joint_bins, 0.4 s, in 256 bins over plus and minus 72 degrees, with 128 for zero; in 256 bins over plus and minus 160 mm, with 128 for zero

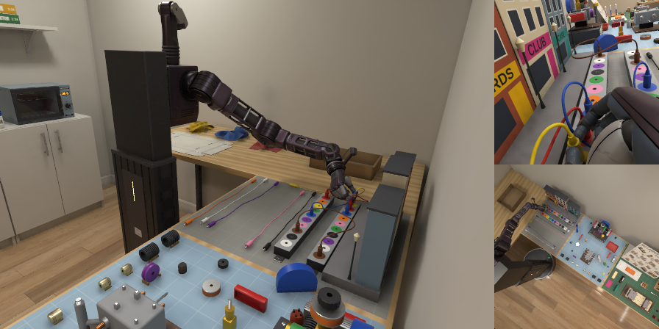R joints 48 25 92 61 -104 -52 134, 197 -717 50, -3 -77 -63, -100 4 0, 2, tips 14 28 91, 15 48 93, 6 38 52, -8 37 47, -19 35 42. Torso joints 662. Base. Camera -732 -964 490, 75 56 -35, 61 -79 3

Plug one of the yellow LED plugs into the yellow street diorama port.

127 128 128 126 128 128 129 1 127 123 132 127 133 133 128 128 128 128 128 128 128 128 128 128 128 128 128
